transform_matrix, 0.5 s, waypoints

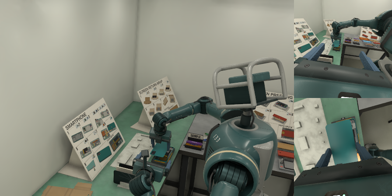R 432 -316 66, 0 -34 -94, -100 0 0, 76. L 346 109 255, 5 -99 -10, -99 -4 -10, 110. Base. Camera 67 1150 936, 28 -89 -36, -94 -32 6
right matrix: 0.002 -1.000 0.002 0.432 -0.940 -0.002 -0.342 -0.316 0.342 -0.001 -0.940 0.066; gripper: 0.076
left matrix: -0.092 -0.994 0.053 0.346 -0.103 -0.043 -0.994 0.109 0.990 -0.097 -0.099 0.255; gripper: 0.110
base: 0.000 0.000 0.000

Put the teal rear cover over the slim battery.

right matrix: 0.002 -1.000 0.002 0.413 -0.940 -0.003 -0.342 -0.328 0.342 -0.001 -0.940 0.053; gripper: 0.072
left matrix: -0.092 -0.994 0.053 0.346 -0.104 -0.044 -0.994 0.109 0.990 -0.097 -0.099 0.255
